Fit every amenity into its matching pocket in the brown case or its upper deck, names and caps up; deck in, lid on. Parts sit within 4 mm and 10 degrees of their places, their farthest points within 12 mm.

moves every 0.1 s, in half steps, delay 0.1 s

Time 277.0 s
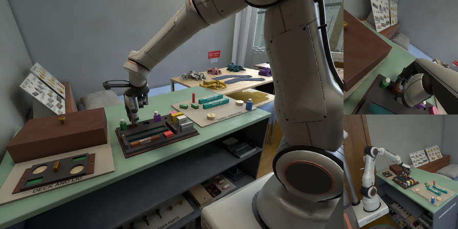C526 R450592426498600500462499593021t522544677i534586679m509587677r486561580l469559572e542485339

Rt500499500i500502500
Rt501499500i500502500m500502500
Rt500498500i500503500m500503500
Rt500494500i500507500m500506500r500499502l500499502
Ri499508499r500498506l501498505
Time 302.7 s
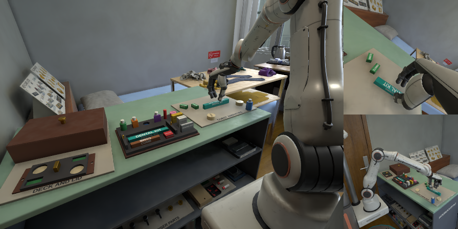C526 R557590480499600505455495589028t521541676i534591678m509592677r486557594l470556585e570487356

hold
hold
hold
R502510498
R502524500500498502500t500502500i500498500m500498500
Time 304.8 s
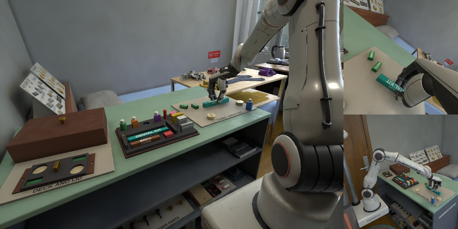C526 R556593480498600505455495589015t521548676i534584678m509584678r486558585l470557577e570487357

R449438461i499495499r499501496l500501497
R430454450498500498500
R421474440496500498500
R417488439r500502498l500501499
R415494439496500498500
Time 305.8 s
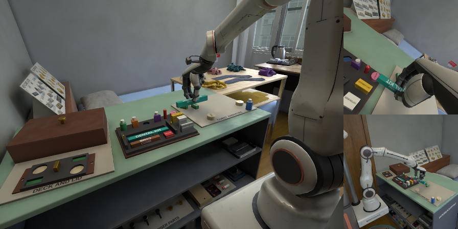C526 R517580452500600501455500589015t521548676i534585678m509584677r486560579l469559573e563480332

R416494437494500501500
R417496439496500498500
R415496439496500498500
R417496439
R417496439496500500500
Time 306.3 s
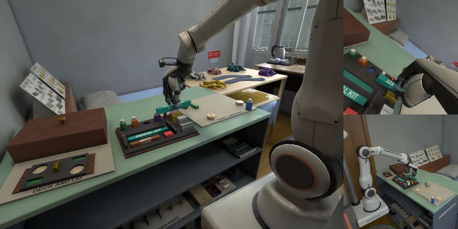C526 R494579435502600497456504590015t521548676i534585678m509584677r486560579l469559573e563479327

R415496439494500501500
R415498441
R419506441496500500500
R425516444496500500500
R441532454
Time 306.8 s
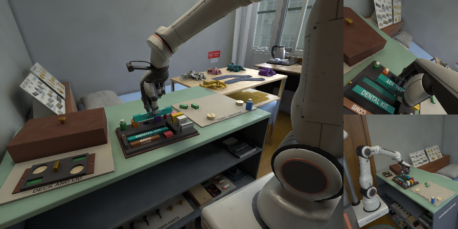C526 R471580418503600494456506590015t521548676i534585678m509584677r486560579l469559573e559479327

R460546468496500502500
R482548484t500510497r499501500
R496540496
R502524500
hold
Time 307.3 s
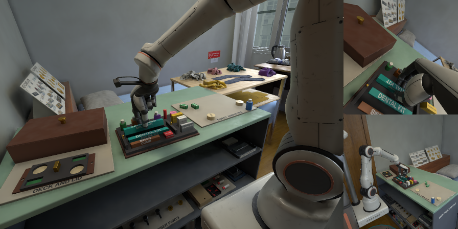C526 R463591412503600492456508589015t521548676i534584678m509584677r485561580l469559573e553481331

hold
hold
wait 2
R504498502
R506498501
hold
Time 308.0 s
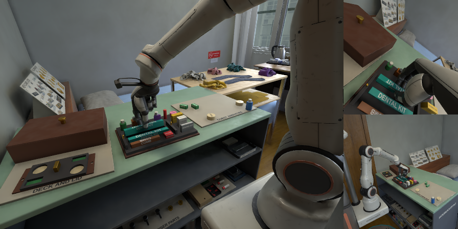C526 R463591413502600492456508589015t521548676i533584678m509584677r485561580l469559573e553481331

hold
hold
R502500502498502500500
R502504502494502501500
R502506502
R502506502
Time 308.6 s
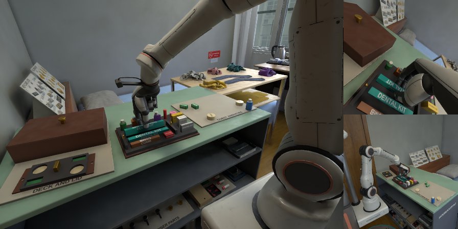C526 R463592413502599490457510590015t521548676i533584678m509584677r485561580l469559573e552481331

R502504502
R502504502
R502502502
R504502504502500502500
R506502501506500503500
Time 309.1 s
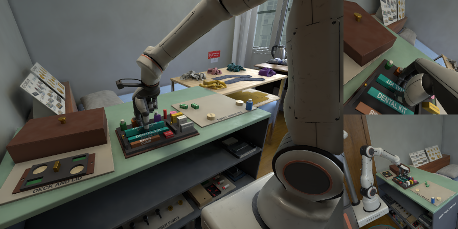C526 R463593414502599490457510590015t521548676i533584678m509584677r485561580l469559573e552481332

R506504495513500505500
R505504491515500504500
R503504492515500504500
R503504494513500505500
R503506494508500503500
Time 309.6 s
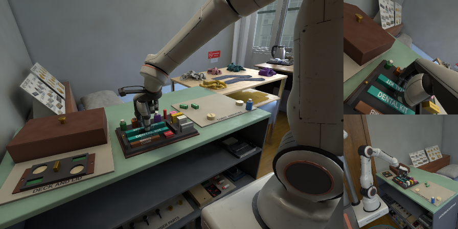C526 R464595413498600501457498590015t521548676i533584678m509584677r485561580l469559573e554480329

R502504496504500502500
hold
hold
hold
R502500500t500505499i500497499m500498499
Rt499500500i500499500m500499500
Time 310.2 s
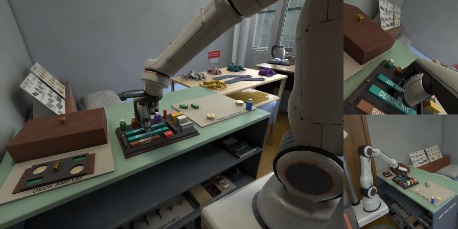C526 R464596413497600504457495590015t521548676i533584678m509584677r485561580l469559573e555480329

Rt500499500i500501500m500501500
Rt500498500i500502500m500502500
Rt500498500i500503500m500502500
Ri500502500
Rt500498500
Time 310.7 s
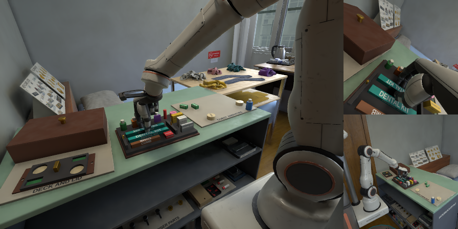C526 R464596413497600504457495590019t521546676i534587678m509587678r485561580l469559573e555480329

hold
Rt500498500
Rt500498500
Rr501500500l499500500
hold
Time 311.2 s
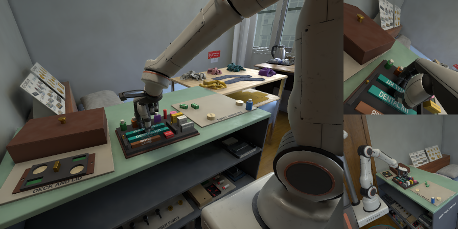C526 R464596413497600504457495590021t521545676i534588678m509587678r485561580l469559573e555480329

R502498502t501498501
hold
Rr499500500l501500500
hold
R502488500t500499500
R504462500
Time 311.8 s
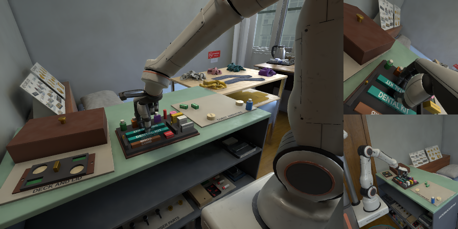C526 R464596413497600503457496590022t521544676i534588678m509587678r486561580l468559573e555480329

R521440506502498500500t500501500m500501500r500500501l501500501
R550438518500496500500i500501500r500499502l502497504
R578452528500494500500t500496500i500506500m500506500r500497509l501499504
R592472534500492500500t500494500i500507500m500507500r500499506l501498507
R601486535500492500500r500499504l501499504
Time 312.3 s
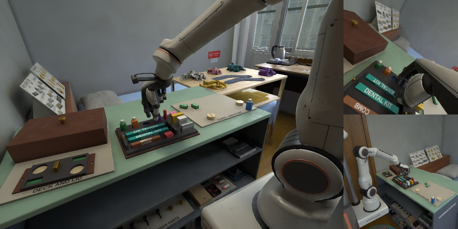C526 R476583417497600504453494588027t521542676i534591678m509591678r486558585l469557576e564479322

R599496535500492500500r500500503l500499503
R597496535500492498500l500500502
R595496536500492498500r500500503l500500502
R594496534500492498500r500500503l501500502
R594498534500492498500r500500503l501500502
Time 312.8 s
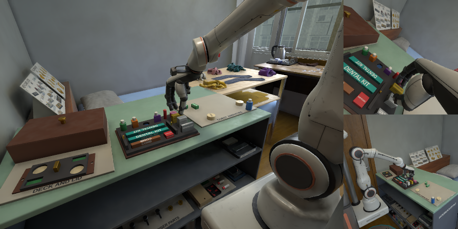C526 R502582427496600504447494585035t521538676i534595678m509595678r486558590l469556581e569479315

R599498535500492498500l501500502
R601498537500490498500r500499502
R601496537502490498500l500499501
R601498537502492496500l500499501
R603498539500492496500
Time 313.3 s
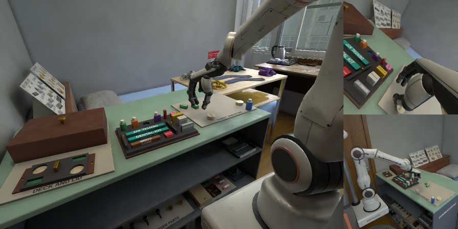C526 R529581437496600504440494580035t521538676i534595678m509595678r486557593l469556584e567479316

R601498537500492498500
R601498537500492498500
R599498537500492498500
R599498537500492498500
R601498537500492496500
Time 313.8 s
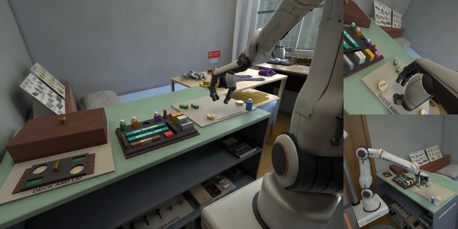C526 R556580447496600504434494575035t521538676i534595678m509595678r486557594l469555584e568479328

R601498535500492496500
R599498535500492498500
R599498535500492498500
R592498534500492498500
R580500531502494498500
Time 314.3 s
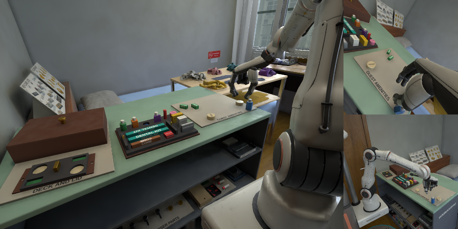C526 R583580457497600504428495570035t521538676i534595678m509595678r486557594l469555584e576483344

R565506523502496498500
R546510515500496498500
R523508507
hold
hold
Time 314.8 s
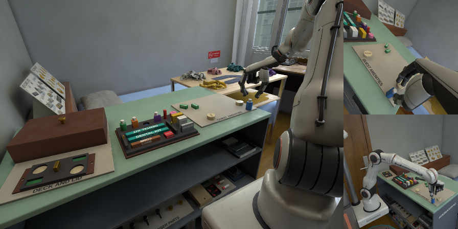C526 R596582462497600503426496567035t521538676i534595678m509595678r486557594l469555584e583487354

hold
hold
hold
R498498498
R496498496
hold
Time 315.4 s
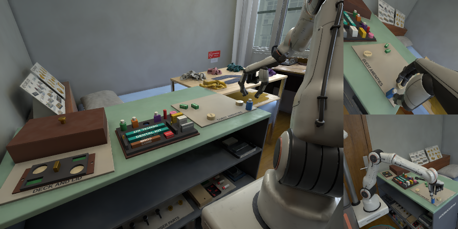C526 R596581462498600504426496567035t521538676i534595678m509595678r486557594l469555584e583487353

hold
R500500500
R502512500
R504526500498502500500
R502536498
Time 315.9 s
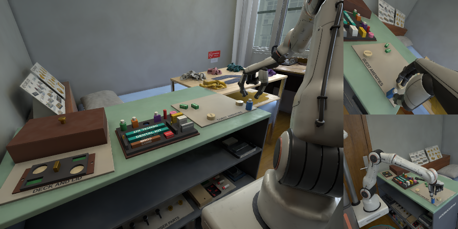C526 R596583462498600504426496567035t521538676i534595678m509595678r486557594l469555584e583487354

R500538498t500502500i500497500m500497500
R500532496t500505500i500494500m500495500
R500524498m500495500
R500514498t500504500i500494500m500495500
R498506498t500504500i500494500m500495500
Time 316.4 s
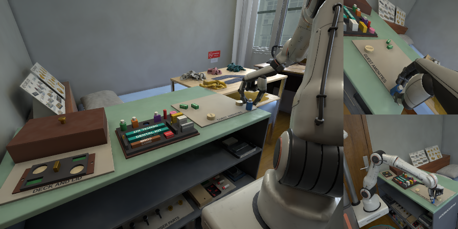C526 R596592462498600503426497567026t521542676i534590678m509590678r486557594l469555584e585489356

Rt500499500i500499500m500495500
Rt500501500i500498500m500499500
Rt501505499i499497499m500499499r500500499l501500499
R500500498t501510497i499495498m500498498r500500496l501501496
Rt501509498
Rt501509498i499494499m500496499r500500496l501501496
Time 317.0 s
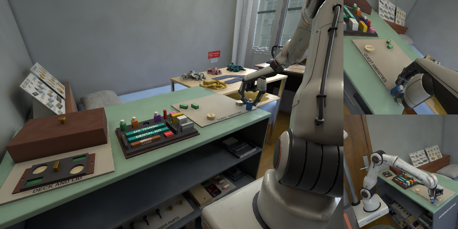C526 R596593462498600503426497567023t521543677i534587678m509587678r486557592l470555583e585489357

Ri499494499r500500496l501501496
Rt501509498r500500496
R500494498r500501496l500501497
R498472498t501510498r500501496l500501497
R492446497i499494498r500501496l500501497
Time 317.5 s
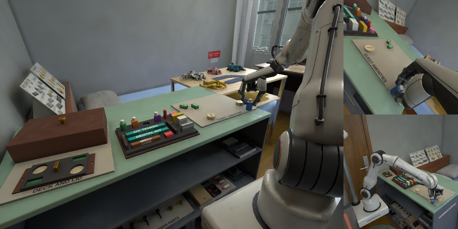C526 R596592462498600503426497567022t521543676i534587679m509587678r486557586l470557577e585489357

R467432492500502500500t501511497m500496498r500501496l500501497
R440434485498506500500l500501497
R415452479496508500500t502512497i499493498m500495498r499502498
R403474477496508500500l500501499
R397486475496508502500r499502499
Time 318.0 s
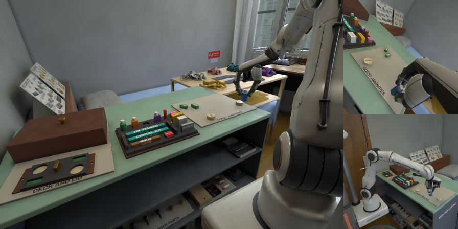C526 R584578459498600502429497570022t521543676i534587678m509587678r486559581l469559573e578484347

R397490475496508502500r500502499
R399494475496508502500
R397494475496508502500
R399494475498508502500
R397494475498508502500
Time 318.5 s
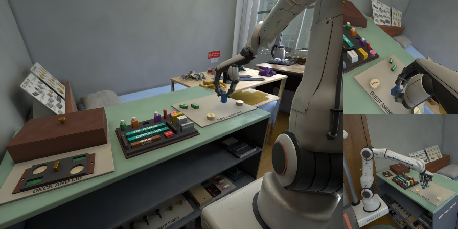C526 R556576453497600498435499576021t521543676i534587678m509586678r486561580l469560572e569480336

R397494475496508502500
R397494475496508502500
R399494475498508502500
R399492475498510504500
R399492475496510504500
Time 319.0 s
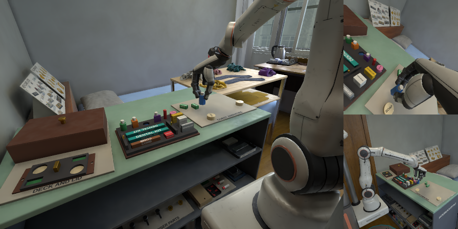C526 R528575447496600495441501581021t521543676i534587678m509586678r486561580l469560572e566479328

R399494475496508502500
R399494477498508502500
R399494475498508504500
R397494475496508504500
R399494475496510504500
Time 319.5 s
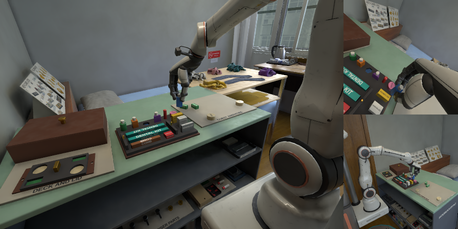C526 R500573440494600493448503585021t521543676i534587678m509586678r486561580l469560572e563479328

R399494477496510504500
R399500475498508504500
R405512476498508504500
R411526478496508504500
R438544485498506504500
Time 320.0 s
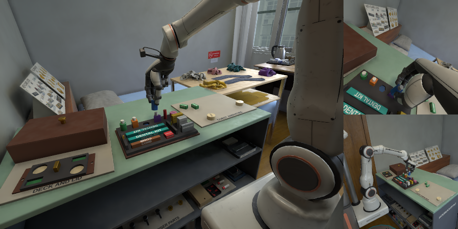C526 R472574433491599490455504589021t521543676i534587678m509586678r486561580l469560572e557480333

R467558492
R489556495500502502500
R500544498
R504524500
R506508499500500502500
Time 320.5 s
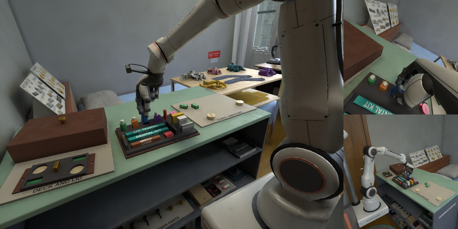C526 R462587431490599490458505591021t521543676i534587678m509586678r486561580l469560572e550482338

hold
hold
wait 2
R504498500
R506498499
hold
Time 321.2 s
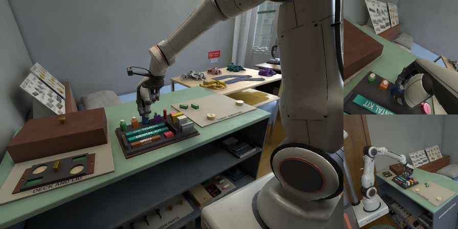C526 R462588431489599490458505591021t521543676i534587678m509586678r486561580l469560572e550483339

hold
hold
R502502500498502498500
R502506502498504498500
R502508502
R502504502
